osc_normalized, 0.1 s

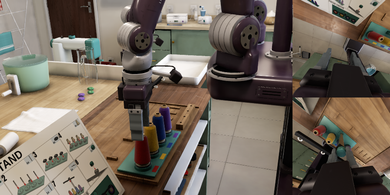R 391 94 279, 0 -1 -100, 77 -63 1, 30. L 246 411 281, 0 -1 -100, 18 -98 1, 62. Base. Camera -40 1059 650, 35 -86 -38, -93 -36 -4

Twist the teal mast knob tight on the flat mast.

[0.000, 0.000, 0.000, -0.001, -0.005, -0.324, 0.46, 0.000, 0.000, 0.000, 0.000, 0.000, 0.000, -0.33, 0.000, 0.000, 0.000]
